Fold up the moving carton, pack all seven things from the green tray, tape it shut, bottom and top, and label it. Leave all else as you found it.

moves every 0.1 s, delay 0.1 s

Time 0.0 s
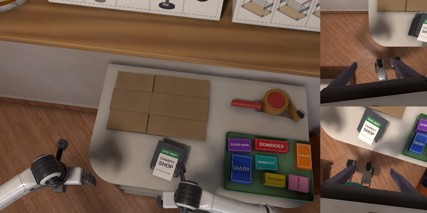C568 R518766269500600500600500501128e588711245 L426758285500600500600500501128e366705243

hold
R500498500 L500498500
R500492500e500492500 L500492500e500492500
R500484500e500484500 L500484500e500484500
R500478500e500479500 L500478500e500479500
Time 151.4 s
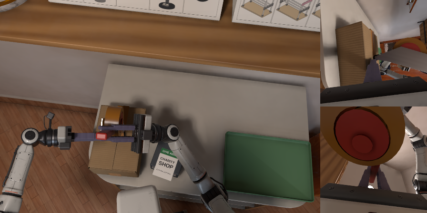C568 R452721315417447482491543410022e551788274 L447779332596528510528404502000e376755251

R493514440511499499500
R493514442510499499500
R493513447508500499500
R494513451507501499500
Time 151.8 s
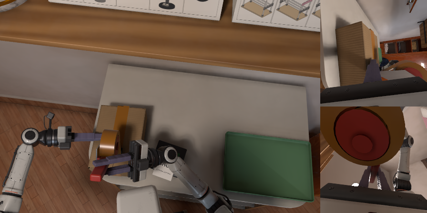C568 R449725288416453472492561421022e556792264 L447779332596528509528404502000e376755251

R494512457506501499500
R494510463504500499500
R495506472502500499500
R497503481499500500500
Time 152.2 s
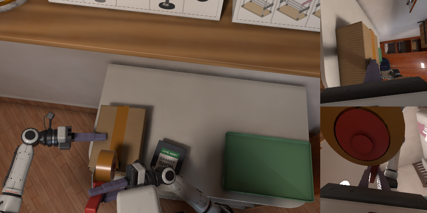C568 R446729269415457468492570429022e559794255 L447779332596528509528404502000e376755251

R499501490496500500500
R499502496495500500500
R500504498499500500500
R500509498503499500500
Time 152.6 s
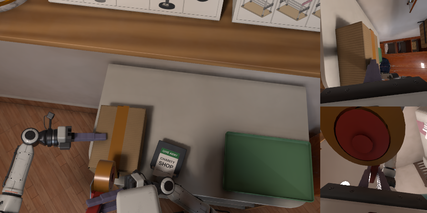C568 R446731263415456470492567426022e560795249 L447779332596528509528404502000e376755251

R499513498508500499500
R499513499511500499500
R500511501508500499500
R500511503
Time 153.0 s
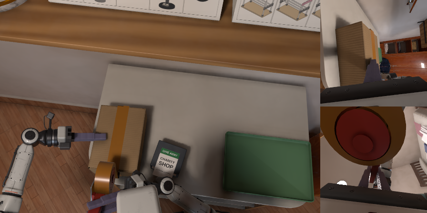C568 R445735262415459467493571430022e561795249 L447779332596528510528404502000e376755251

R500513503505501500500
R500516503
R500518503
R500516504503500500500
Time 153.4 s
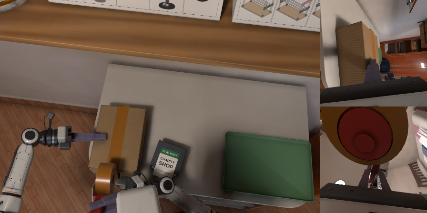C568 R445741262415459467493572431023e562795246 L447779332596528510528404502000e376755251

R501503513497500501500
R502489523490500501500
R503482528487500501500
R503484527488501501500
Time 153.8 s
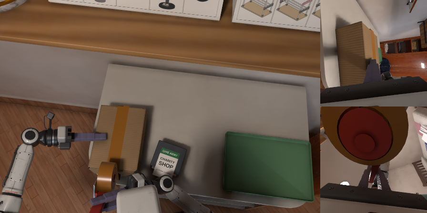C568 R446743266416455471492565424023e561795245 L447779332596528510528404502000e376755251

R502490518494501501500
R500495508499501500500
R500492500499501500500e503500503
R500483497496500501500e504500503
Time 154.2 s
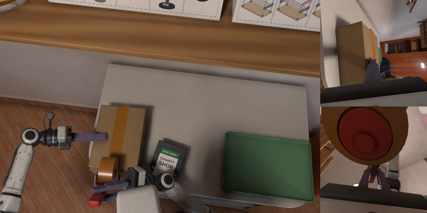C568 R447738273416450478491552415023e560795245 L447779332596528510528404502000e376755251

R500470502492500501500e501499509
R500463508491500501500e498499516
R501474507495500501500e498499513
R500490503e499501505
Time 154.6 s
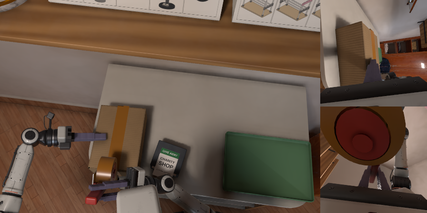C568 R447727274417447484490543410022e560795249 L447779332596528509528404502000e376755251

Re499501499
hold
R502497504500500499500
R513484518498502495500
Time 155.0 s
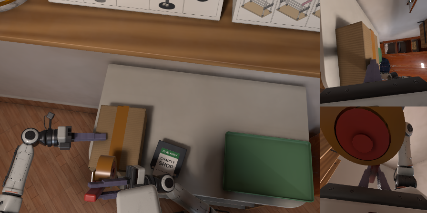C568 R447725275417446485490541409022e560795250 L447779332596528509528404502000e376755251

R527470534496504490500
R539469542495505487500
R546478544495505487500e571451553 L501504500
R553497542494505488500e567461510 L501488500
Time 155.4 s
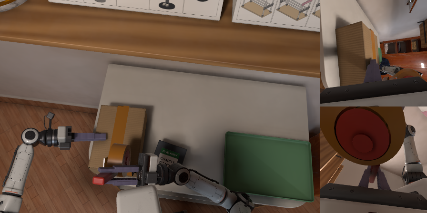C568 R457716287410458492491537407022e578785272 L447779332596528509528404503000e376755251

R559516540493505488500e559475475 L500468497
R562527536493505487500e550483459 L496449482501498499500
R563531535494505487500 L491443465501495497530
R562533535494505487500 L490443455500494496500
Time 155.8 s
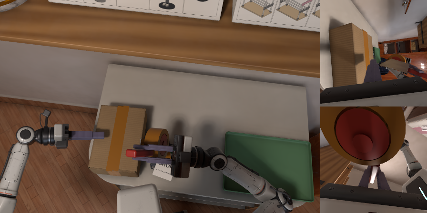C568 R483720305403477503490529405022e605770267 L446766330595529511528404503000e372750248

R563534536494505487500 L496447454501494496500
R564534536494505487500 L517468457501494496500
R565534535494505487500 L538492461500495496500
R565534536493505486500 L551515471500496496500e498494482
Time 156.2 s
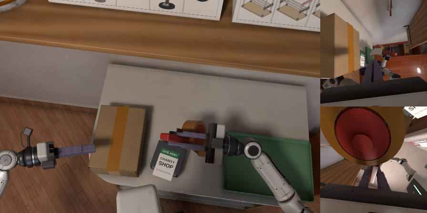C568 R510734320401497512487522403022e618761253 L447746310595524521524403504014e361737225

R565534536493505486500 L555530481501497497500e503512499
R566534536493505486500 L556536485501497497500
R566535535493505486500 L556537485500497498500
R564536537494505486500 L557536485500497498500
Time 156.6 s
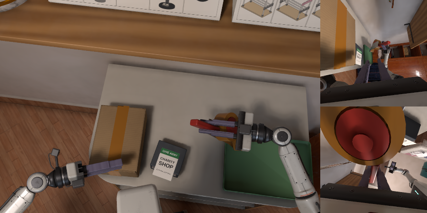C568 R538748335404519519484515402022e623752251 L470756300594520527519402505030e362740222

R560536537494505486500 L554535486500497498500
R545528529494505488500 L541527489
R528519519496504490500 L528518492501499500500e508510519
R519515514497503492500 L521514495
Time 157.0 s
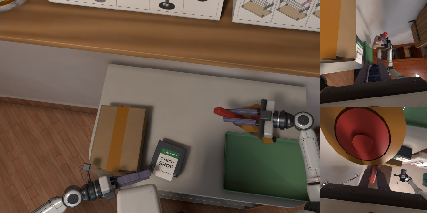C568 R562762350410538523479509403022e626743259 L492770295594517530516401506030e368754229

R519515514497503493500 L519514496500499500500
R519514514497503493500e495503515 L519514495
R523518519496503490500e488512522 L516511495500499500500
R531527530494505486500e482512535 L508506498
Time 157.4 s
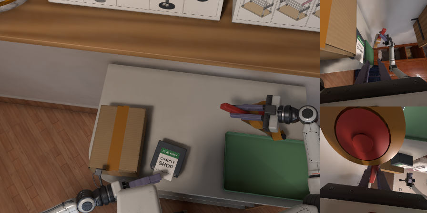C568 R570768356415547524476507403022e624742264 L501775292593516532515401505030e371756237

R538534539492506483500
R540536541492507482500
R537536538493507482500
R528539527494505485500
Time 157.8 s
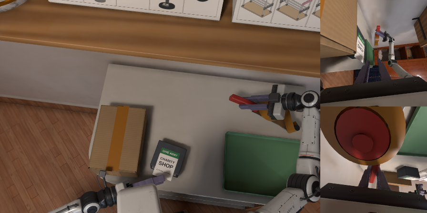C568 R586782371429566524470502405022e615744282 L503777292593516533515401505030e373759236

R518543517496504488500
R510544508497503491500
R504540502498502493500
R501527500
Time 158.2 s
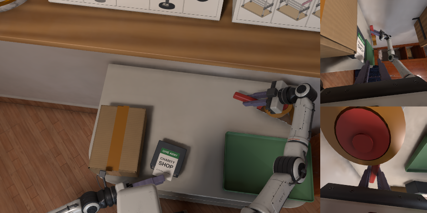C568 R594799379442578523464500407022e605743294 L503777292593516533515401505030e373759236

R501514499498501497528
R500504500
hold
hold
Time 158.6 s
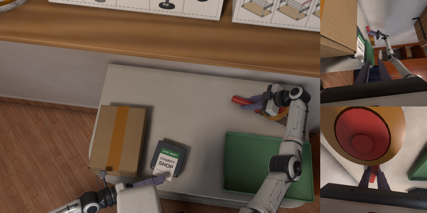C568 R594807379445581522463500407022e603745295 L503777292593516533515401505030e373759236

hold
hold
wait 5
R501500499
hold
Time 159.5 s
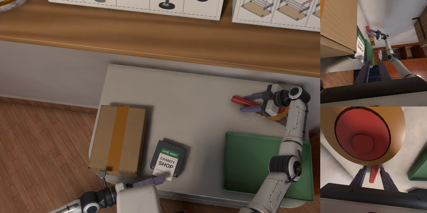C568 R594807379445581522463500407050e603745295 L503777292593516533515401505030e373759236

hold
R500496500
R502477498
R502457495501499500500
